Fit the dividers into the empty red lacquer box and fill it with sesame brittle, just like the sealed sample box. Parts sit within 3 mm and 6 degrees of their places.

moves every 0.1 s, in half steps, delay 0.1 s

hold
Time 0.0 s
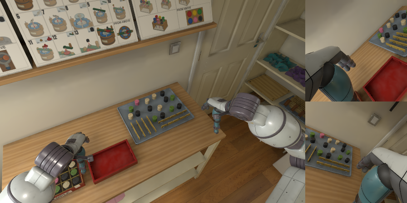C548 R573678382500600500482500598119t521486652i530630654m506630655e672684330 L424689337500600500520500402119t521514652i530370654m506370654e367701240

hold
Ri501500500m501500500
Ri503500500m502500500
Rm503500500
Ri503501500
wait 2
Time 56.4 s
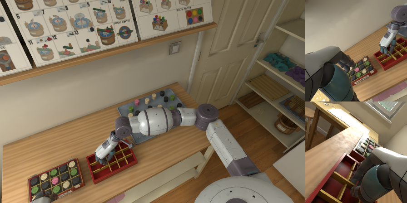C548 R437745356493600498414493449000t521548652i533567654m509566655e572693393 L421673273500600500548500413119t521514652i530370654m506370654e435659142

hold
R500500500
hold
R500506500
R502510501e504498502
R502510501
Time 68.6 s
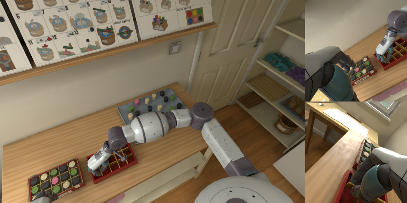C548 R432742340495600497411494455000t521548653i533566655m509567654e564687391 L421673273500600500548500413119t521514652i530370654m506370654e435659142

R500482500
R500490500
R500496500
hold
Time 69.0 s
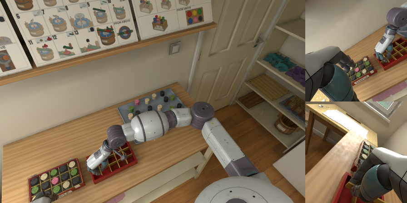C548 R432739340495600497411494455000t521548653i533566655m509567654e564686391 L421673273500600500548500413119t521514652i530370654m506370654e435659142

hold
R502502501
R502504501
R501506503
R501506503
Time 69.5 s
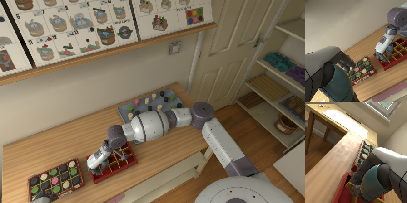C548 R432739340495600497411494455000t521548653i533566655m509567654e564686391 L421673273500600500548500413119t521514652i530370654m506370654e435659142

R501512503e504500502
R502516501
R500518500
R500518500
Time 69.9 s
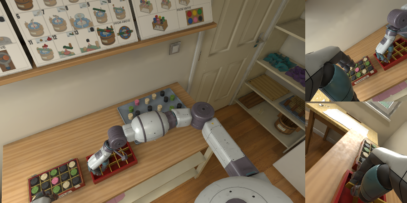C548 R432742340495600497411494455000t521548653i533566655m509567654e564686391 L421673273500600500548500413119t521514652i530370654m506370654e435659142

R500518500
R500516500
R500510500
hold
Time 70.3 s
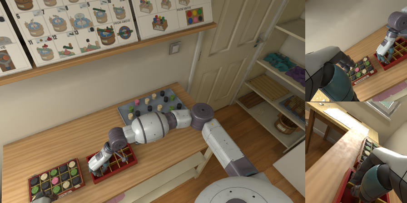C548 R432745340495600497411494455000t521548653i533566655m509567654e564688391 L421673273500600500548500413119t521514652i530370654m506370654e435659142

hold
hold
R499506502498500499500
R499512502
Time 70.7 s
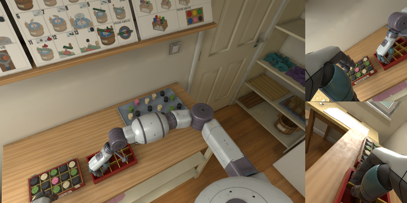C548 R432745340495600497411494455000t521548653i533566655m509567654e564689391 L421673273500600500548500413119t521514652i530370654m506370654e435659142

R499514502
R499510502
hold
hold
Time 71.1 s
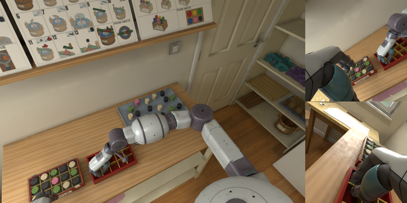C548 R432747340495600496411494455000t521548653i533566655m509567654e564690391 L421673273500600500548500413119t521514652i530370654m506370654e435659142

Rt502514495i499493497m499494497
Rt501505499i500498499m500498499
Rt500499500i500501500m500501500
hold
R499498502t500499500i499501500m500501500
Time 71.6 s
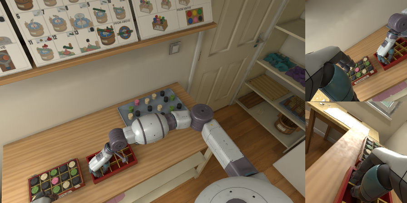C548 R432747340495600496411494455001t521546653i533568655m509568654e564690391 L421673273500600500548500413119t521514652i530370654m506370654e435659142

R499494502m500501500
R499484502t500498500i500503500m500503500
R500474500t501493500i500508500m500507500e502480501
R500458500t501490500i501510500m499512500e500470500
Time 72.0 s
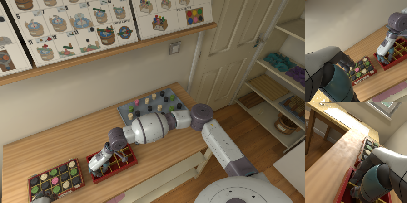C548 R432745340495600496411494455005t520545653i533569655m509570655e564690391 L421673273500600500548500413119t521514652i530370654m506370654e435659142

R500448500t501489500i501512500m499515500e500468500
R500454500t500489500i501511500m500512500
R500472500t500489500i500511500m500509500
R500488500t500491500i500510500m500507500
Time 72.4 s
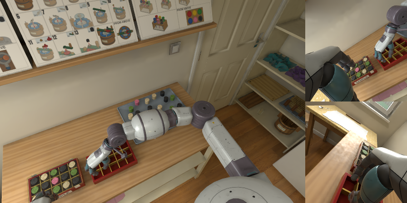C548 R432736340495600496411494455032t521532654i534583655m509586654e564684391 L421673273500600500548500413119t521514652i530370654m506370654e435659142

hold
Ri500503500m500502500
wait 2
Rt500496500i499506501m500495498
Rt500484502i496518502m499479485
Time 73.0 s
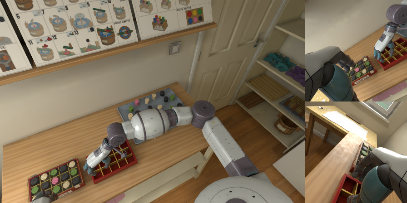C548 R432735340495600496411494455046t521525653i534591655m509591654e564684391 L421673273500600500548500413119t521514652i530370654m506370654e435659142

Rt500471501i493526501m499465460
Rt500468498i491527498m500471449
Rt501476496i493520496m501485456
R500498500i494513497
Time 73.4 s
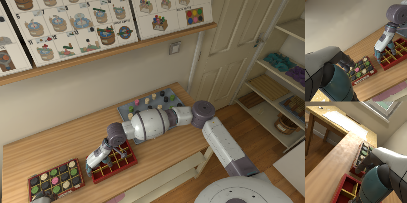C548 R432735340495600496411494455073t521495654i526620655m508556609e564684391 L421673273500600500548500413119t521514652i530370654m506370654e435659142

Rt500495499m500499491
Rm500500497
Rt500505501i500496501
R503502508500502500500t500510501i500489502
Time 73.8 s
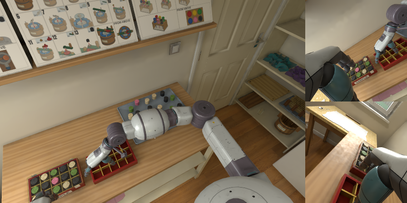C548 R432735340495600496411494455085t521486652i521629652m508554594e564684391 L421673273500600500548500413119t521514652i530370654m506370654e435659142

R508502521500504500500t500512501i500486502
R520502548500510500500t500512500i500486501
R529502574500516500500t500511500i500488500e547496516
R538502593501520498500t500511500i500489499e564488519
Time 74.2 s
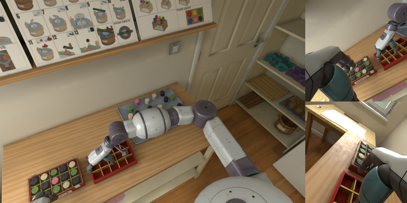C548 R434735345495600497409494458065t522499653i522615655m508555593e567684392 L421673273500600500548500413119t521514652i530370654m506370654e435659142

R541502601501522498500t500510500i500489494e566494518
R542502603501522498500t500510494i501489488e567498516
R542506603501522498500t501512486i502490484e560496513
R540504603501522498500t502510484i501497492e561496511
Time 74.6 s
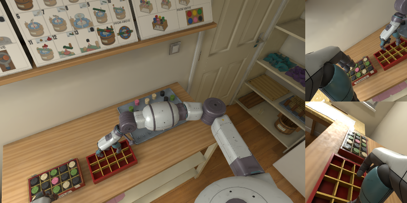C548 R442736365495600497404495472044t522512652i522599649m508555593e580683396 L421673273500600500548500413119t521514652i530370654m506370654e435659142

R542504603503522499500t501505489i501497492e557498510
R542506603503522499500t501504492i501497496e553500508
R542504603503522499500t501505495i500498500m500500499e548492506
R540504603501522498500t501501498i500501502m500499500e544496504
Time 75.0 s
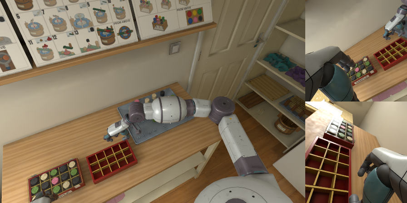C548 R451737386496600499401495487031t524522636i524593636m508555593e592683398 L421673273500600500548500413119t521514652i530370654m506370654e435660142

R542502603501522498500t500499500i500501500m500499500e542498503
R542504603501522498500t500501502i501496497m500500499e536500503
R541502605503522499500t500506501i501491496m500499496e534500502
R542502603503522499500t500499500i500501499m500500499e532498501
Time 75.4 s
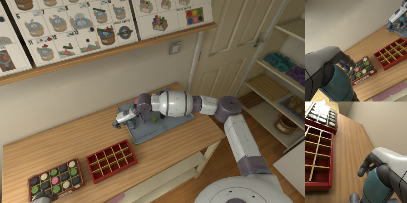C548 R460737407496600500400496503029t524524634i524592636m508554593e601682398 L421673273500600500548500413119t521514652i530370654m506370654e435659142

R540504603502522501500t500499498i500502500m500500502e530498500
R540504603502522501500m500501503e522498501
R542504603503522499500i500501500e520498500
R537512590503520499500
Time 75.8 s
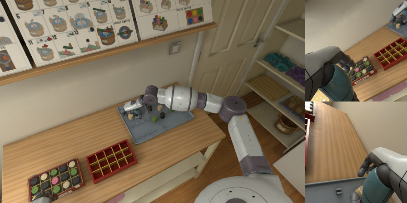C548 R469738428496600501402496518027t524525634i525591635m508554593e607682399 L421673273500600500548500413119t521514652i530370654m506370654e435659142

R531522575503516499500
R519528547
R509526524501504498500
R502518505
